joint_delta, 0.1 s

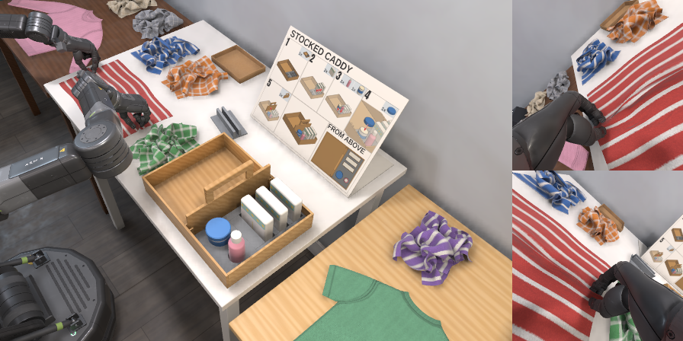R joints 114 23 -105 103 63 -73 87, 550 -34 866, 0 0 -100, 100 0 0, 6, tips 16 34 125, 24 54 126, 6 57 126, -10 40 66, -22 39 60. L joints 104 65 -92 108 65 -65 49, 558 306 866, 0 0 -100, -100 0 0, 5, tips 15 -35 125, 24 -54 126, 7 -56 126, -10 -41 66, -22 -39 59. Torso joints 177. Base. Camera 200 -1038 1805, 41 51 -76, 78 -63 1

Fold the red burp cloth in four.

R499500499500500500500494t499506500i499493498m500494500r500500500l500500500 L499500499499500500499495t500493499i500507498m500506499r500500500l500500500
